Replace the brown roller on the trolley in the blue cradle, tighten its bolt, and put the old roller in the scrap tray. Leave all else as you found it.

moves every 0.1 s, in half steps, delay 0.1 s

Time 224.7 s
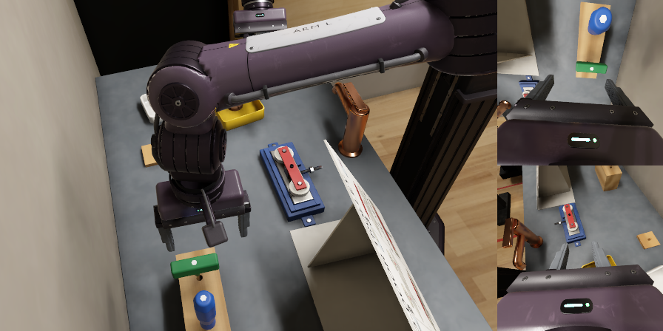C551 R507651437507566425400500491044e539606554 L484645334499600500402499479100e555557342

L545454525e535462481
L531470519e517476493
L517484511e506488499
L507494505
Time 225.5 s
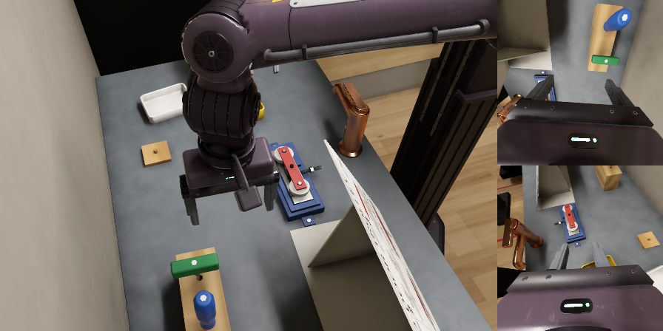C551 R507651437507566425400500491044e539606554 L492637339500600500402500479100e565548336

hold
hold
hold
hold
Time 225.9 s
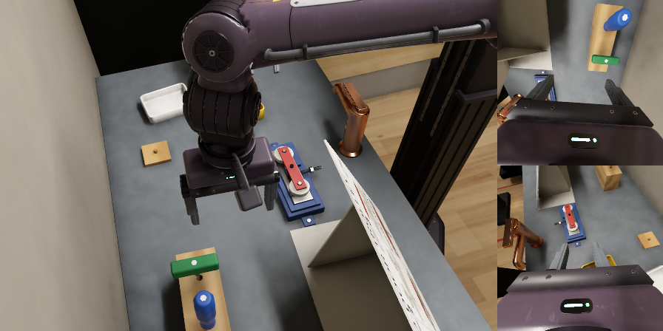C551 R507651437507566425400500491044e539606554 L492637339500600500402500479100e565548336

hold
hold
hold
hold
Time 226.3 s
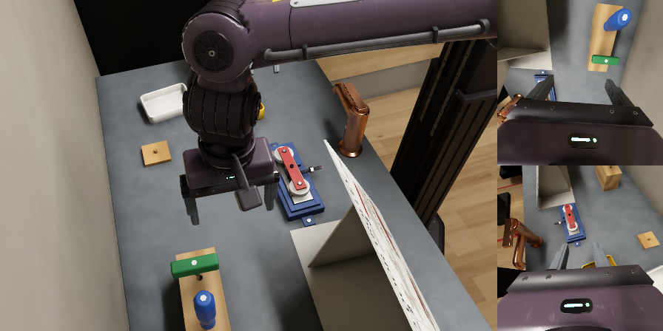C551 R507651437507566425400500491044e539606554 L492637339500600500402500479100e565548336

done
